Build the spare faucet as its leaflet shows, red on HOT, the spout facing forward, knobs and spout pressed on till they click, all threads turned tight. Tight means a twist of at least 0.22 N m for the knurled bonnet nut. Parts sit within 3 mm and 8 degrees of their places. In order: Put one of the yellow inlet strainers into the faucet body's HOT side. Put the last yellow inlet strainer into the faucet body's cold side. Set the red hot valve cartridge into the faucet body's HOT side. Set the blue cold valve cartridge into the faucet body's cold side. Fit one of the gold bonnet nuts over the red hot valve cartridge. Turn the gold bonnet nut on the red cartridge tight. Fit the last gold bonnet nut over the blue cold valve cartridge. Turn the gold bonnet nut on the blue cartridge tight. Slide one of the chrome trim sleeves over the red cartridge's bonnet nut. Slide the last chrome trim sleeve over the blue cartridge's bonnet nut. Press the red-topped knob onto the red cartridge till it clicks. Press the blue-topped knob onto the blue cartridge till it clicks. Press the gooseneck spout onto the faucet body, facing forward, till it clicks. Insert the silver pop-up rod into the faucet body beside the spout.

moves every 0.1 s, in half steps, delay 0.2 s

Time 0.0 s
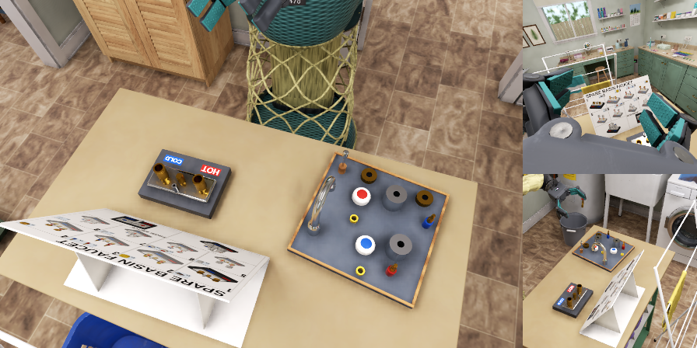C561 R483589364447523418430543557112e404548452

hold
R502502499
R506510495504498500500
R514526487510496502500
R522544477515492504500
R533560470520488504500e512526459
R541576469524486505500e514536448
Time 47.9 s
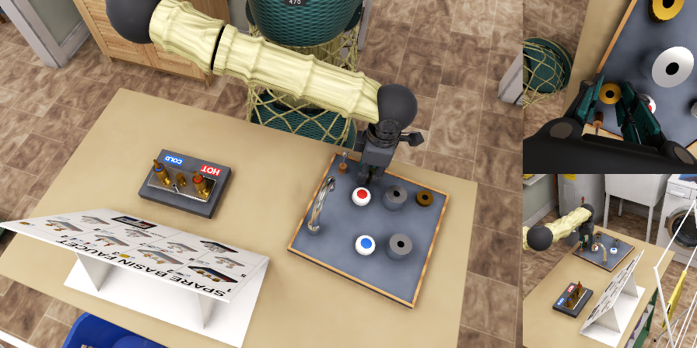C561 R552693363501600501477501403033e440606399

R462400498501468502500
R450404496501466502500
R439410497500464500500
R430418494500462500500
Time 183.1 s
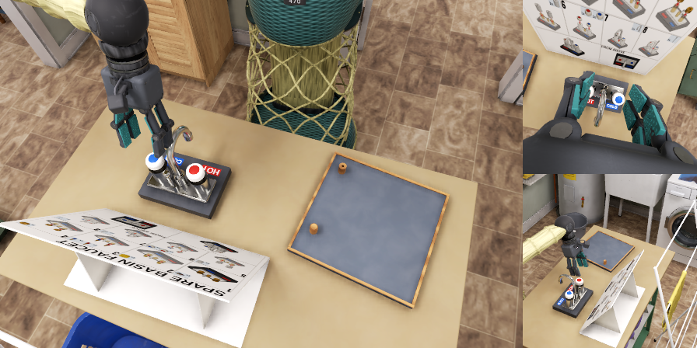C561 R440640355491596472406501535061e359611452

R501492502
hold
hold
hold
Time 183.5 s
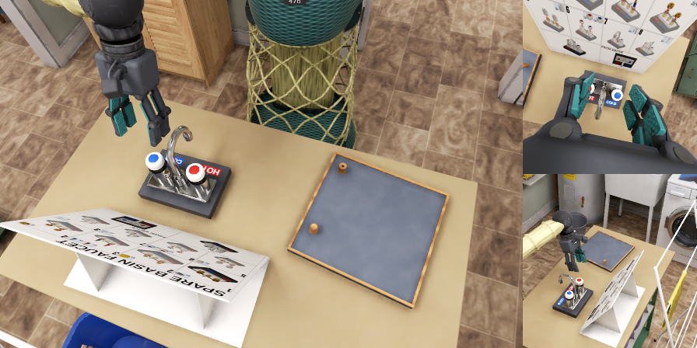C561 R440637356491596472406501535061e359610452

hold
hold
hold
hold
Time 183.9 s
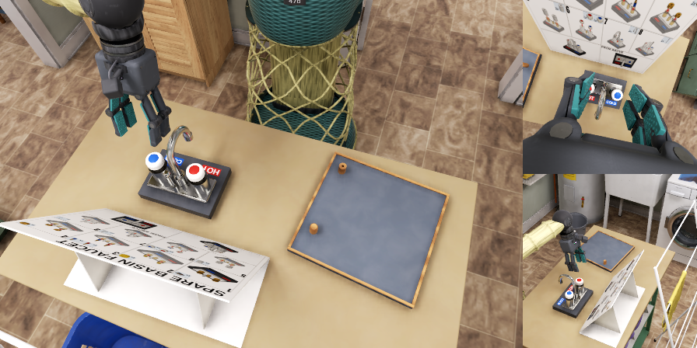C561 R440637356491596472406501535061e359610452

hold
hold
hold
hold
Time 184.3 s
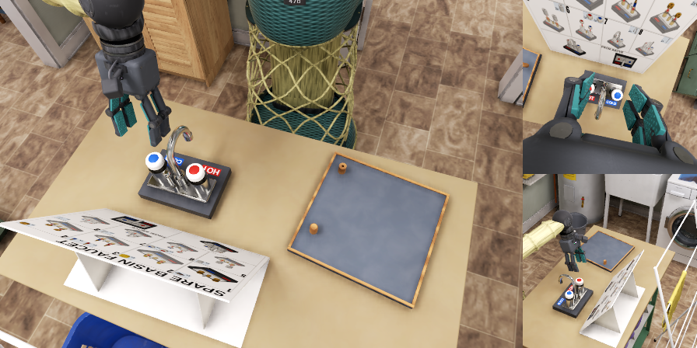C561 R440637356491596472406501535061e359610452

done
